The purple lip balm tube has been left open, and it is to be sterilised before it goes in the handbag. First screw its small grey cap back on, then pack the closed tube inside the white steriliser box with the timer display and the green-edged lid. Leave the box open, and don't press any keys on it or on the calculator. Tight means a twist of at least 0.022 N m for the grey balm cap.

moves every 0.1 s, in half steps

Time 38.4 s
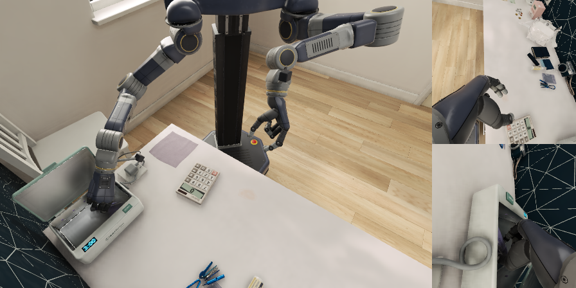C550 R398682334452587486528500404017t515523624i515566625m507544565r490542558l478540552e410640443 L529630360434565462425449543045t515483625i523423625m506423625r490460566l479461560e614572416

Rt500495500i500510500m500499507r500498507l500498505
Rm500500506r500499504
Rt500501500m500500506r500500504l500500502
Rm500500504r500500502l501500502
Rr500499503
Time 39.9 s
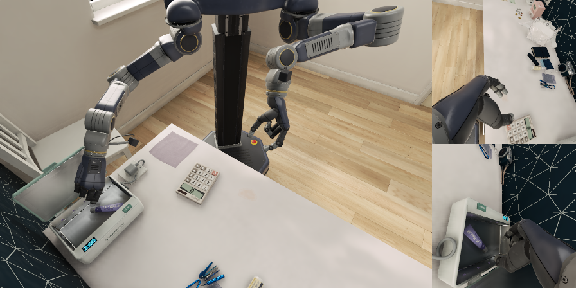C550 R399658334452586486528500404022t515521624i515573626m507543574r490541566l479539559e405631441 L529629360434565462425449543045t515483625i523423625m506423625r490460566l479461560e614572416

R529406513e484460486
R541416517e488466487
R547436522e493476489
R549456522e496484492
R544474520e498490493
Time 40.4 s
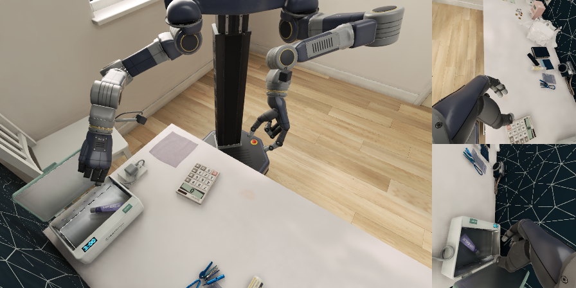C550 R411641339452586486528500404022t515521624i515573626m507543574r490541566l479539559e402623439 L529629360434565462425449543045t515483625i523423625m506423625r490460566l479461560e614572416

R535484515
R520492509
hold
hold
hold
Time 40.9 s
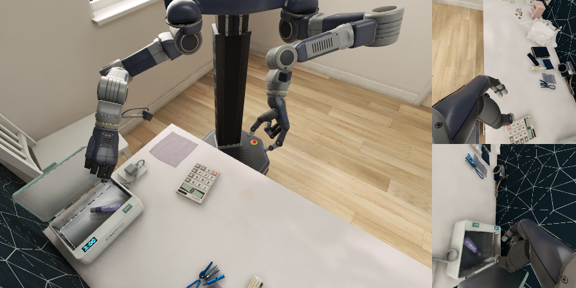C550 R414640340452587486527500404022t515521624i515573626m507543574r490541566l479539559e402622438 L529630360434565462425449543045t515483625i523423625m506423625r490460566l479461560e614572416

hold
hold
hold
hold
hold
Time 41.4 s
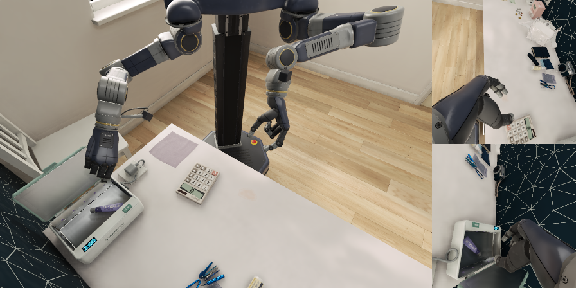C550 R414640340452587486528500404022t515521624i515573626m507543574r490541566l479539559e402622438 L529630360434565462425449543045t515483625i523423625m506423625r490460566l479461560e614572416

done
